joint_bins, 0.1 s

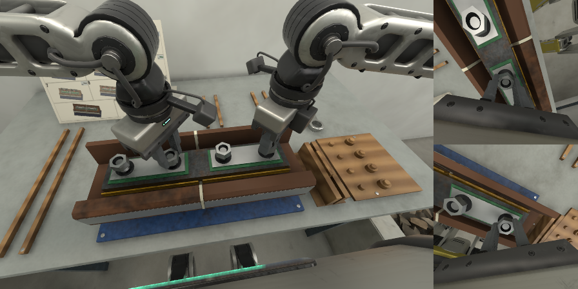R joints 90 49 -81 132 -84 97 46, 313 -152 163, 0 0 -100, 61 -79 0, 29. L joints 102 28 -93 124 -80 86 -33, 312 57 162, 0 0 -100, -80 60 0, 29. Torso joints 378. Base. Head -8 53. Camera 114 -11 443, 60 -8 -79, -14 -99 0

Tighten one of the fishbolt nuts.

128 128 128 128 128 128 169 0 125 128 131 127 127 131 87 45 128 128 128 128 128 128
